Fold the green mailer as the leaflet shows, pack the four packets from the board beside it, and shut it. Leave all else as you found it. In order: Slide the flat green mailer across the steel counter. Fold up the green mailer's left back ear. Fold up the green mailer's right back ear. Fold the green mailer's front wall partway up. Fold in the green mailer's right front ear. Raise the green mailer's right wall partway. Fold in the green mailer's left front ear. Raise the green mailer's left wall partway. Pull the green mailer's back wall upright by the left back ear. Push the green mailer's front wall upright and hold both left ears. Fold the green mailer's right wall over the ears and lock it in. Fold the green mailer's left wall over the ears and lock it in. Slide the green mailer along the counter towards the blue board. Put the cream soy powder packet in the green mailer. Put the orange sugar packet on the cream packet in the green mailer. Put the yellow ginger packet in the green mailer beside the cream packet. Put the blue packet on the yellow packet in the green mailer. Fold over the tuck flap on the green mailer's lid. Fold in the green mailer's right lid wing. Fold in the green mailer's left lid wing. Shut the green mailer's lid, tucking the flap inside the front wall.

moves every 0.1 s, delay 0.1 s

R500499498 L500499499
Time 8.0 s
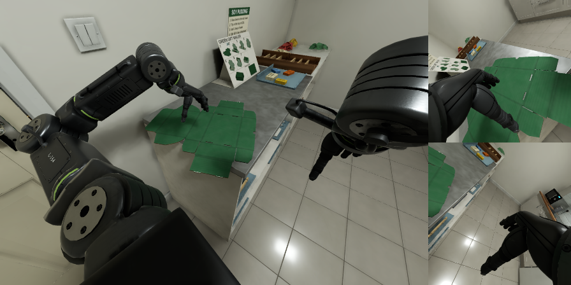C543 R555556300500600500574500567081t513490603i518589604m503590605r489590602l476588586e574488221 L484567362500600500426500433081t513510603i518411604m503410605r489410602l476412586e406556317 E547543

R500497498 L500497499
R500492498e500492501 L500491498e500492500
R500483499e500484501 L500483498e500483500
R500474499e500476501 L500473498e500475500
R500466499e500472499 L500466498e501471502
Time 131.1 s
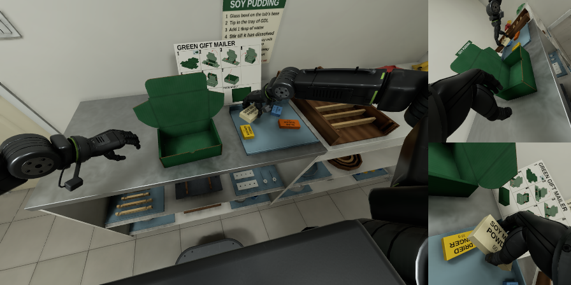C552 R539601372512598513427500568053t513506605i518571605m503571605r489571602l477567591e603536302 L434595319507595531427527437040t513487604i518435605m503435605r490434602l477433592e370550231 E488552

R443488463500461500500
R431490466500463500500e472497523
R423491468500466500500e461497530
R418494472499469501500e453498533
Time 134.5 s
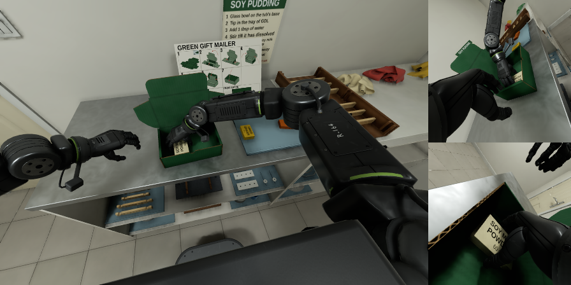C552 R465625347496599517404500474070t512498604i518580605m503581605r489581602l477581589e554554324 L434595319507595531427527437040t513487604i518435605m503435605r490434602l477433592e371550231 E488552

hold
R501478499
R502456499
R505433498e512462500
R512424498500502500500t500503500i500496500m500498500r500498500l500498501e518456498
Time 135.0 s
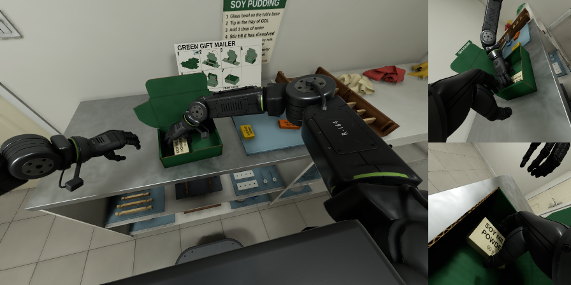C552 R466615347495598517404500474070t512498604i518580605m503581605r489581602l477581589e556548324 L434595319507595531427527437040t513487604i518435605m503435605r490434602l477433592e371550231 E488552

R533434502500509500500t500505500i500495500m500495500r500496500l500496502e536457493
R555451508500518500500e552461487
R573471514500526500500t500502500m500499500r500497500e565468480
R583485518499530500500t501508501i500495501m500498500r500498500e566473475
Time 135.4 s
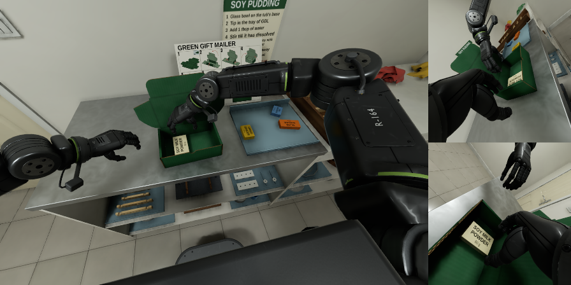C552 R479598349498598518401500488061t512503605i518576605m503577605r489577602l477578591e570535321 L434595319508595531427527437040t513487604i518435605m503435605r490434602l477433592e371550231 E488552

R587494519499533500500t500503500i500498500m500499500
R587498520499534500500t501509500i500495500m500497500
R587501520499535500500t500497500i500502500m500499500
R587502520499536500500t500496500
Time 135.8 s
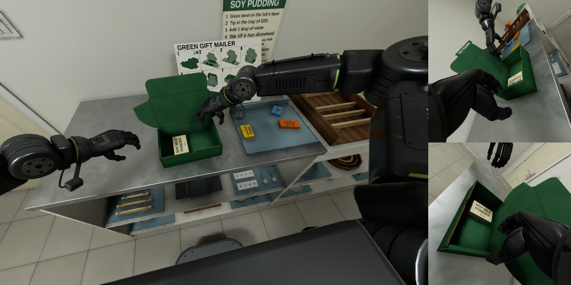C552 R505596355504598517403500523052t513509605i518572605m503575605r489576602l477577591e589530311 L434595319507595531427527437040t513487604i518435605m503435605r490434602l477433592e370550231 E488552

R588503521500537500500e552512464
R588504521500538499500
R588504522500539499500
R587504522500540499500
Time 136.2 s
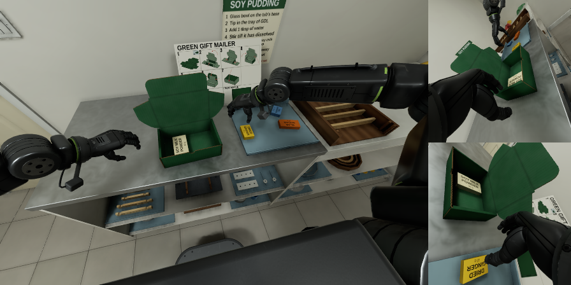C552 R528597361509599515416499554058t513504605i518575606m503575605r489576602l477577591e601533303 L434595319507595532427527437040t513487604i518435605m503435605r490434602l477433592e370550231 E488552

R585503522500540499500
R582504522500541499500
R579504521500541499500
R576505521500541499500
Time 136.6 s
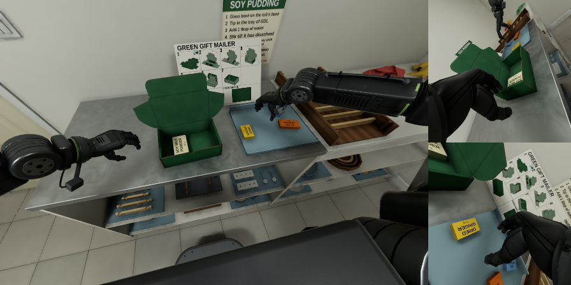C552 R556599368514599508450500587058t513504605i518575606m503575605r489576602l477577591e612539291 L434595319507595531427527437040t513487604i518435605m503435605r490434602l477433592e370550231 E488552

R575508521500541499500
R573513520500540499500
R565524518501536499500
R554533514501530499500
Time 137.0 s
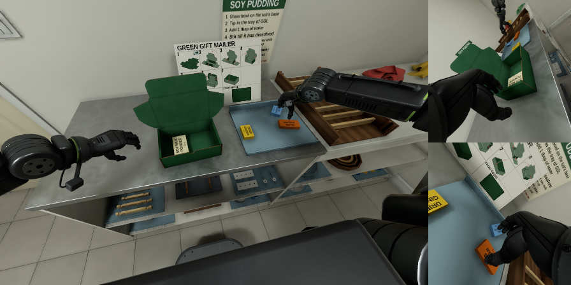C552 R578602375516599501489501599058t513504605i518575606m503575605r489576602l477577591e614541289 L434595319507595531427527437040t513487604i518435605m503435605r490434602l477433592e370550231 E488552

R537529509501520499500
hold
R509508501
hold
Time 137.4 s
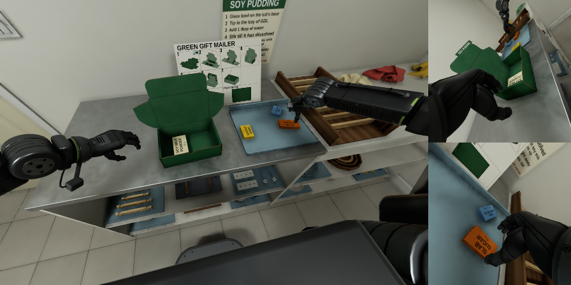C552 R587609377517599499506500600058t513504605i518575606m503575605r489576602l477577591e613543290 L434595319507595531427527437040t513487604i518435605m503435605r490434602l477433592e370550231 E488552

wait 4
R499499499
hold
hold
R499514500
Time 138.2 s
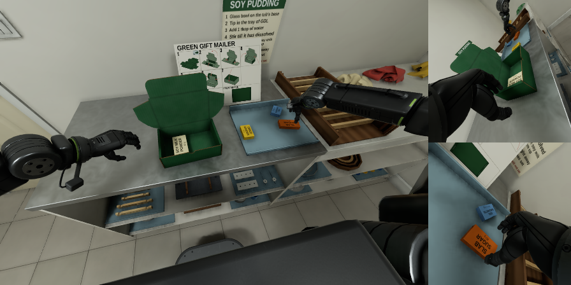C552 R588610377517598499507500600058t513504605i518575606m503575605r489576602l477577591e613544290 L434595319507595531427527437040t513487604i518435605m503435605r490434602l477433592e370550231 E488552

R500528501t500501500i500499500m500497500r500498500l500498501
R500538501t500506500i500493500m500492500r500492500l500492501
R500536500500501500500t500510500i500490500m500488500r500488500l500488501
R500526499t500510500i500490500m500489500r500488500l500489500
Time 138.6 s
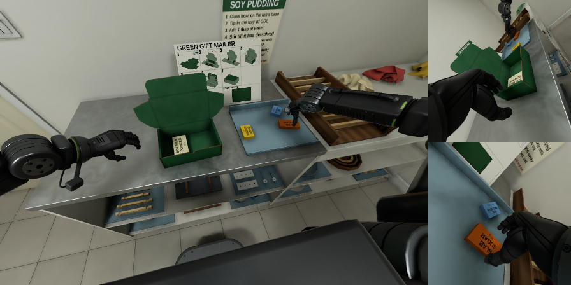C552 R588616378517598499507500600055t513505605i518573606m503572605r489573602l477575592e612545292 L434595319507595531427527437040t513487604i518435605m503435605r490434602l477433592e370550231 E488552

Rt500509500i500496500m500495500r500495500l500497499
Rt500499500m500499500r500495500l500496500
Rt501506499i500497499m500497499r500499500
Rt501513498i500493499m500495499r500498499
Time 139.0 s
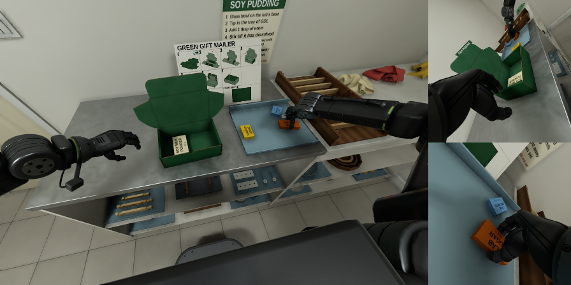C552 R588622378518598499507500600043t512510605i518566606m503565606r489563602l477564592e611547294 L434595319507595532427527437040t513487604i518435605m503435605r490434602l477433592e370550232 E488552

Rt502519496i500492498m500494498r501497499
Rt501518497i500492499
Rt501519496i500490498m500492498r501498500l500497500
R499498499t501519497i500490499
R496485497500497500500
R489469495500493500500
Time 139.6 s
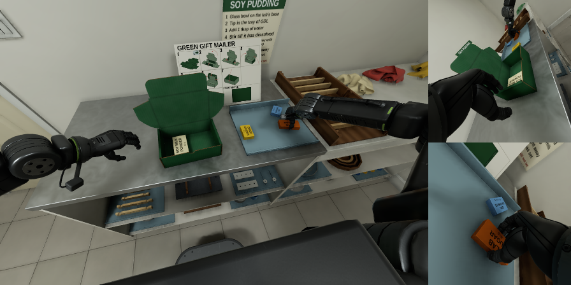C552 R587622378518598499507500600040t513512604i518564605m503565605r490564602l477560592e611547294 L434595319507595531427527437040t513487604i518435605m503435605r490434602l477433592e370550232 E488552

R474455491500483500500
R458450486500473500500
R447457481500464500500e506488490
R441465480500460500500e502489496
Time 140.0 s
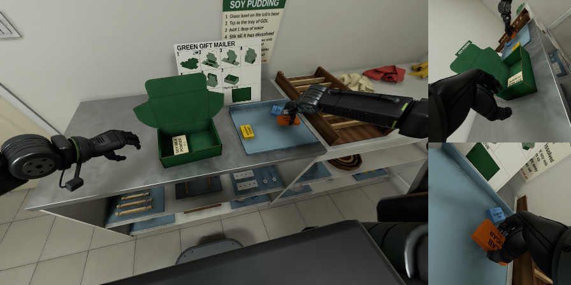C552 R579610375518598502489500599040t513512605i518564605m503564605r490564602l477559592e614544290 L434595319507595531427527437040t513487604i518435605m503435605r490434602l477433592e370550231 E488552

R439475479500458500500e499489500
R437481479500458501500
R434485479500458501500
R430486478499458501500
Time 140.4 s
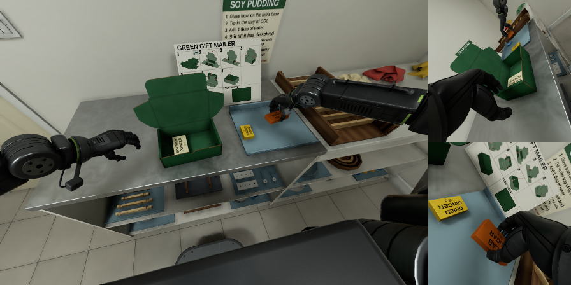C552 R563603370516598509453500588040t513512605i518564605m503564605r490564602l477559592e614541290 L434595319507595531427527437040t513487604i518435605m503435605r490434602l477433592e370550231 E488552

R424487477500457501500
R418488476500458501500
R414490476500459501500e464489537
R411491476500462501500e459489539
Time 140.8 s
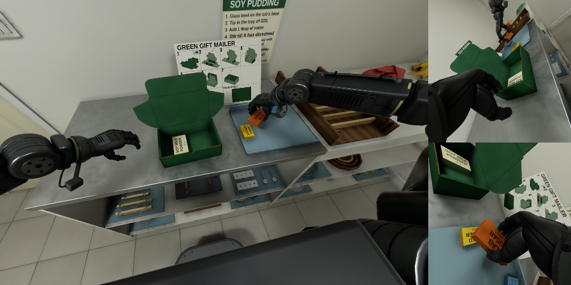C552 R541599364511598514419500559040t513512605i518564605m503564605r490564602l477559592e609539296 L434595319507595531427527437040t513487604i518435605m503435605r490434602l477433592e370550231 E488552

R410493476500464500500e452492541
R409494476500467501500e446496541
R409495477500468501500e439498540
R408496477500470501500
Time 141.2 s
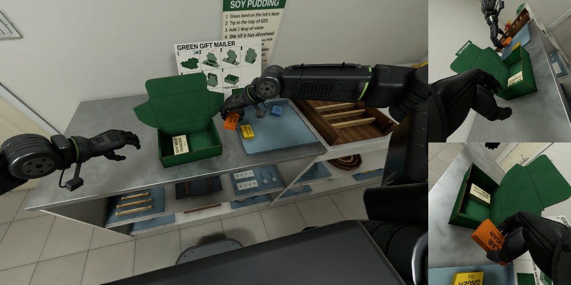C552 R510597357504598517402501520040t513512605i518564605m503564605r490564602l477559592e591536311 L434595319507595531427527437040t513487604i518435605m503435605r490434602l477433592e370550231 E488552

R408498477500471501500
R410502477500472501500
R416513479500475501500e427520524
R426527481500479501500e431527518
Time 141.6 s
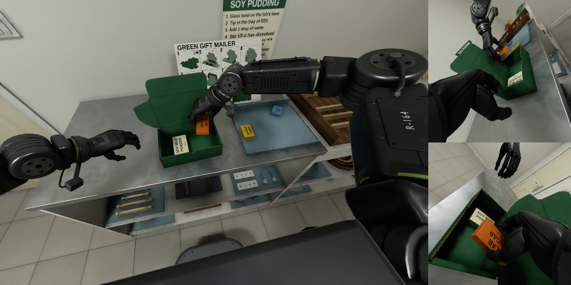C552 R482596351499598517401501489040t513512605i518564605m503564605r490564602l477559592e570539321 L434595319507595531427527437040t513487604i518435605m503435605r490434602l477433592e370550231 E488552

R448544486500486501500e448531511
R469556490e464537506
R487555494e480533502 Le500498503
R496546497t500514498i499493499m501494499r500498500e489527500
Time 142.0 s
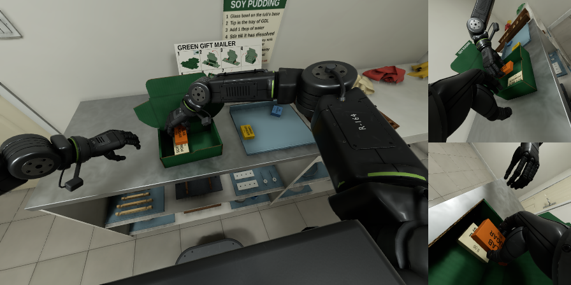C552 R466609347496599516403501474040t513512605i518564605m503564605r490564602l477559592e557548324 L434595319507595531427527437040t513487604i518435605m503435605r490434602l477433592e371550231 E488552

R499529498t500505500i500498500m500498500r500499500
Rt500499500i500501500m500501500r500501500l500501500
Rt500499500i500501500r500502500l500502500
Rt500499500i500502500m500502500r500503500l500503500
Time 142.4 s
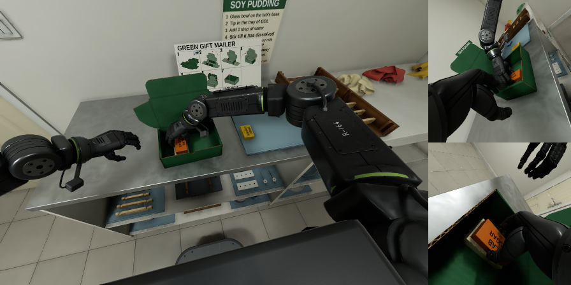C552 R465619346496599517403500474043t513510605i518565606m503565606r490564602l477559592e555553324 L434596319507595531427527437040t513487604i518435605m503435605r490434602l477433592e370550231 E488552

Rt500498500i500503500m500503500r500503500l500503500
Rt500495500i500506500m500506500r500507500l500507500
Rt500493500i500508500m500508500r500508500l500514499
Rt500496500i500506500l500513499
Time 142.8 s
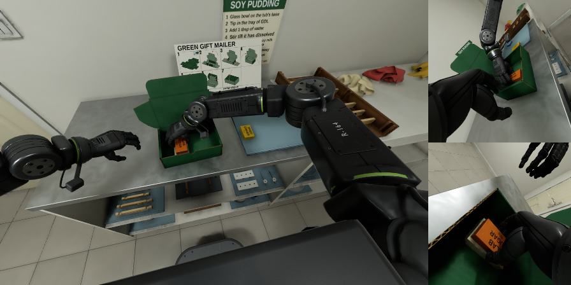C552 R465620347496598517403500474051t513506605i518570606m503569606r490570602l477565592e555553323 L434596319507595531427527437040t513487604i518435605m503435605r490434602l477433592e371550231 E488552

hold
Rt499501500
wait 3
R502499499
hold
R503499499
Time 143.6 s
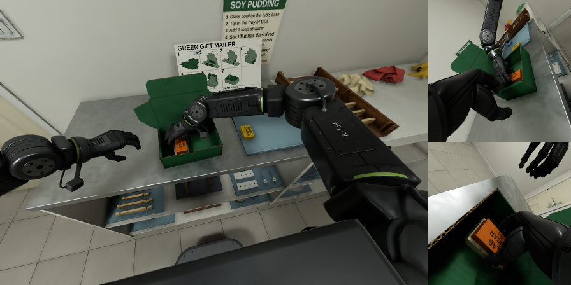C552 R465620347496598517403500474057t512504605i518574606m503574606r490574602l477576591e555553324 L434596319507595531427527437040t513487604i518435605m503435605r490434602l477433592e371550231 E488552

hold
hold
R501499499
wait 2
R502479499
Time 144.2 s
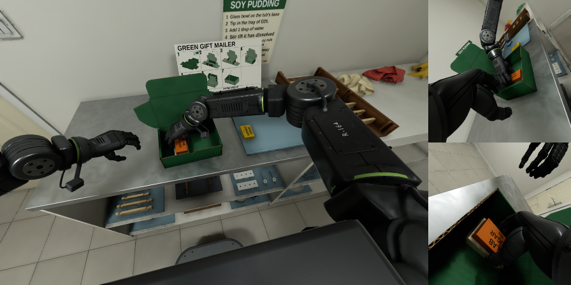C552 R465620346496598517403500474057t512504605i518574606m503574606r490574602l477576591e556553324 L434596319507595531427527437040t513487604i518435605m503435605r490434602l477433592e371550231 E488552

R504459499
R513440500e516468499
R525436500t500499500i500501500m500501500r500501500e527465496
R545448505500501500500e542474492
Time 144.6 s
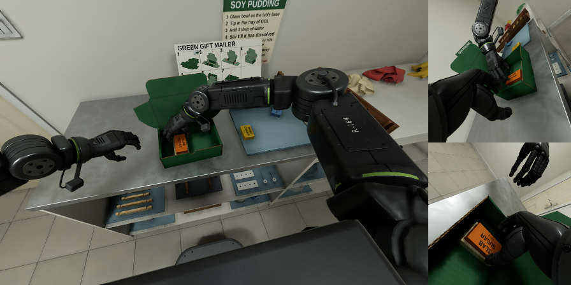C552 R467608347496598517403500474057t512504605i518574606m503574606r490574602l477576591e558548323 L434595319507595531427527437040t513487604i518435605m503435605r490434602l477433592e371549231 E488552

R562464510500502500500r500501500e555486487
R576482515e561498483
R583492518499503500500e562505479
R585498518499503500500e560506475
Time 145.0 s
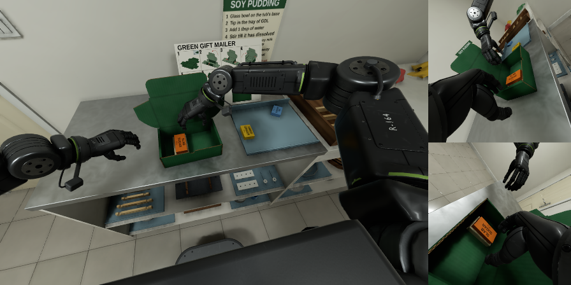C552 R488596351495598518403500476059t512503605i518575606m503575605r490575602l477576591e578541319 L434595319507595531427527437040t513487604i518435605m503435605r490434602l477433592e370549231 E488552

R585502519499503500500
R585503519500504499500
R585505520500504499500
R584508522500506499500e538510473
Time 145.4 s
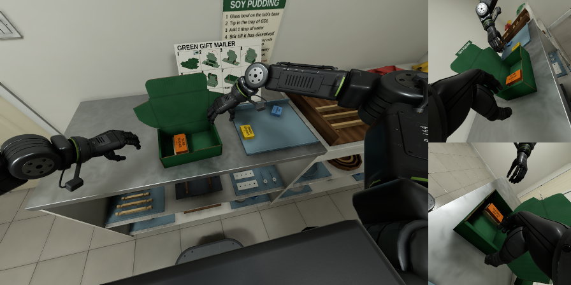C552 R514597357496598518402499480059t512503605i518575606m503575605r490575602l477576591e594544310 L434595319507595531427527437040t513487604i518435605m503435605r490434602l477433592e370549231 E488552

R579513524499508499500e530510476
R561528521499508499500e518511485
R541541516500507499500e507515494
R522537509
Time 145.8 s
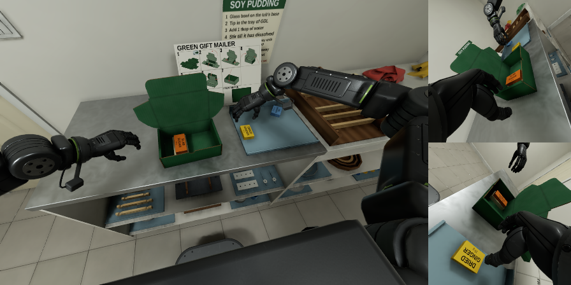C552 R533602363497599517401499487059t512503605i518575606m503575605r490575602l477576591e601546304 L434595319507595531427527437040t513487604i518435605m503435605r490434602l477433592e370549231 E488552

hold
hold
hold
R500500498500500500500
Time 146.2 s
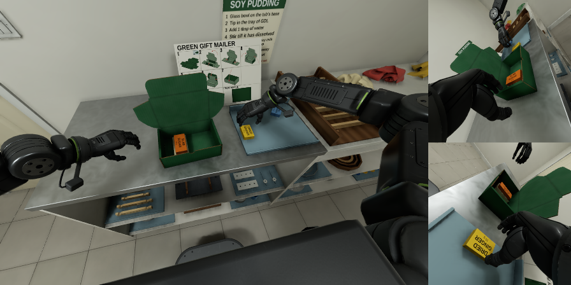C552 R537609365498598517401500489059t512503605i518575606m503575605r490575602l477576591e602550303 L434595319507595531427527437040t513487604i518435605m503435605r490434602l477433592e370549231 E488552

hold
R500501499
R501506499500496500500
R502514499500493500500
R502523499500492500500
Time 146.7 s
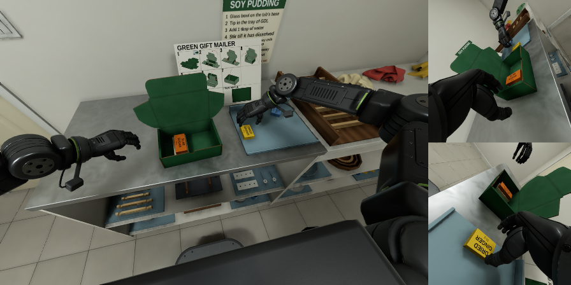C552 R537610365498598517401500489059t512503605i518575606m503575605r490575602l477576591e602550304 L434595319507595531427527437040t513487604i518435605m503435605r490434602l477433592e370549231 E488552

R502529500t500501500i500499500m500497500r500497500l500496501
R501530499t500507500i500493500m500492500r500492500l500490501
R501526499t500511500i500489500m500488500r500488500l500488500
R500518499t500510500i500489500m500489500r500489500
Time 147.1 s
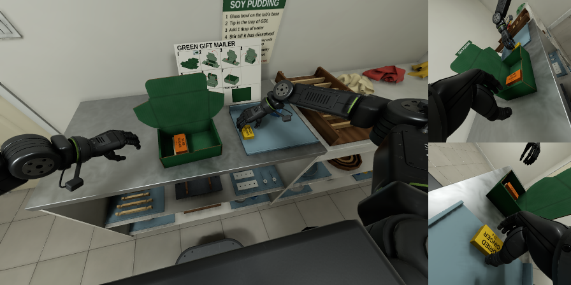C552 R537618365497599517402500482055t512505605i518573606m503572606r490572602l477572592e600554305 L434595319507595531427527437040t513487604i518435605m503435605r490434602l477433592e370549231 E488552

Rt500509500i500496500m500494500r500495500l500497500
Rt500501499m500499499r500499500l500497500
Rt501509499i500496499m500498499r500499500
Rt502516498i500492499m500496499
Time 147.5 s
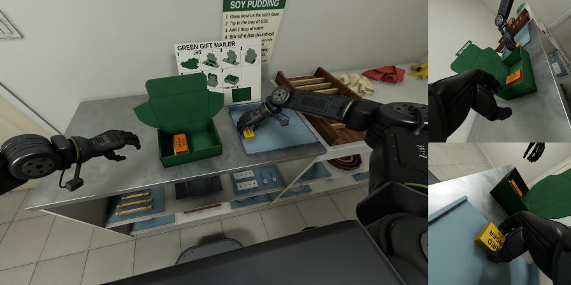C552 R537622365497598517402500482042t512510605i518566606m503565605r490564602l477563592e599556306 L434595319507595532427527437040t513487604i518435605m503435605r490434602l477433592e370550232 E488552

Rt502519497i500492498r500498500
Rt502520497i499490499m501493499r500497499l500499500
Rl500498500
R500498499
R500484498i500490498
R498466497e504483499
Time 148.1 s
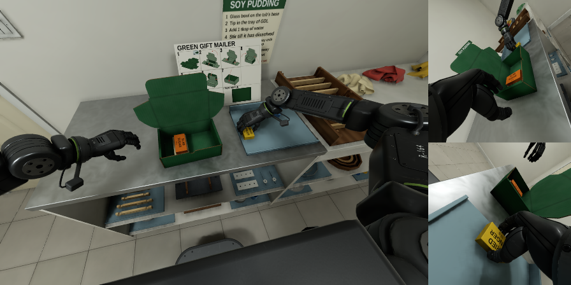C552 R537622365497598517402500482040t513512605i517564606m504564605r489564602l477560592e599556306 L434595319507595531427527437040t513487604i518435605m503435605r490434602l477433592e370550232 E488552

R491444493500498500500
R480432487500497500500
R459438481500496500500
R440453477500496500500e481478515
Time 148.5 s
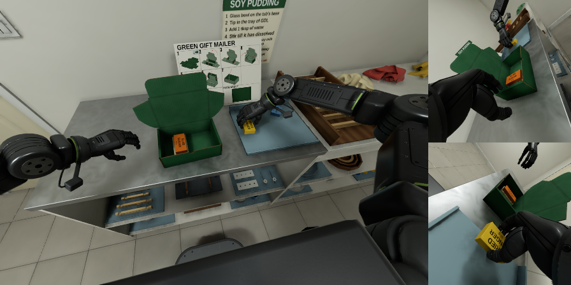C552 R533606363497598517402500480040t513512605i518564605m504564605r489564602l477560592e601548305 L434595319507595531427527437040t513487604i518435605m503435605r490434602l477433592e370549231 E488552

R424470475500496500500t500519496r500498500e468482524
R415483475500496500500e459485528
R412493475e451489530
R413503476500497501500e445496530
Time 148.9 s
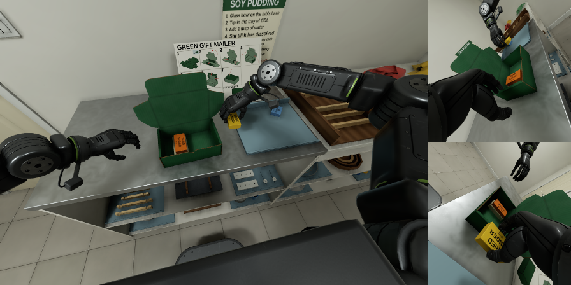C552 R514597357497598517403501477039t513512605i518564605m504564605r489564602l477560592e594543310 L434595319507595531427527437040t513487604i518435605m503435605r490434602l477433592e370549231 E488552

R426524480e449506525
R442545484e455518520
R463562489e464529514
R480567493e476533508
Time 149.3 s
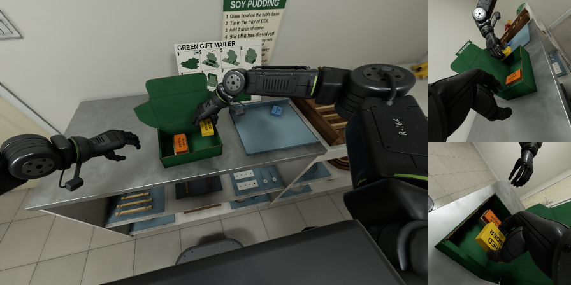C552 R489604351496599517403501474039t513512604i518564605m504564605r489564602l477560592e576546320 L434595319507595531427527437040t513487604i518435605m503435605r490434602l477433592e371549231 E488552

R492560496
R499547498t499514498i500493499m500495499
R501530498t500505500i500497500m500498500r500499500
Rt500499500i500501500m500501500r500501500l500501500
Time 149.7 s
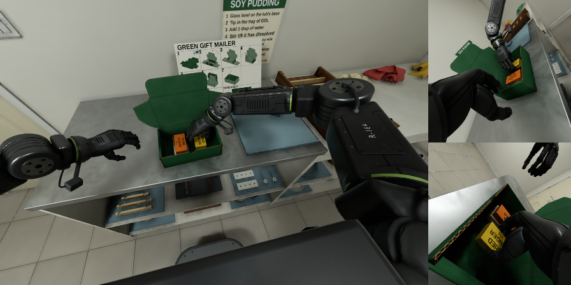C552 R485622349496599517403500474040t513512604i518564605m504564605r489564602l477560592e572554320 L434595319507595531427527437040t513487604i518435605m503435605r490434602l477433592e370549231 E488552

Rt500499500i500501500r500502500l500502500
Rt500499500i500502500m500502500r500503500l500503500
Rt500498500i500503500m500503500r500503500l500503500
Rt500495500i500506500m500506500r500506500l500507500
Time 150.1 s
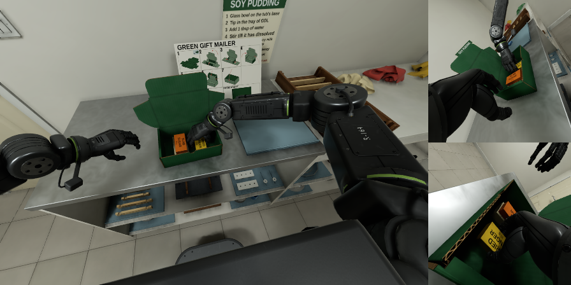C552 R485624349495598517403500474044t513509605i518566606m504566606r489566602l477562592e572555321 L434595319507595531427527437040t513487604i518435605m503435605r490434602l477433592e370549231 E488552

Rt500494500i500507500m500508500r500508500l500514500
Rt500496500
hold
Rl500501500
